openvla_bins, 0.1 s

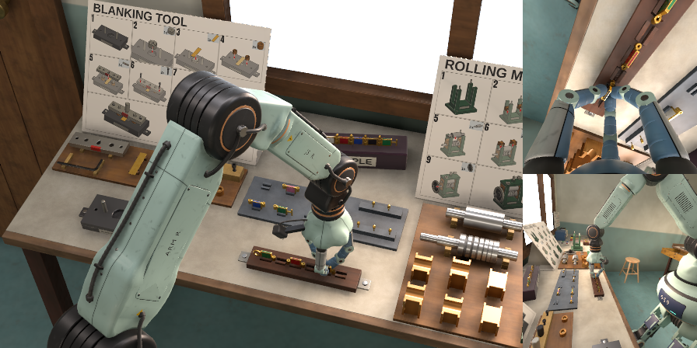R 124 172 1668, 3 72 69, 31 -67 68, 5, tips 0 -14 146, 6 5 145, -8 5 145. Camera 2171, -5 -68 -73

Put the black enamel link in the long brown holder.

128 128 128 128 128 128 15 128 128 128 128 128 128 128 128 128
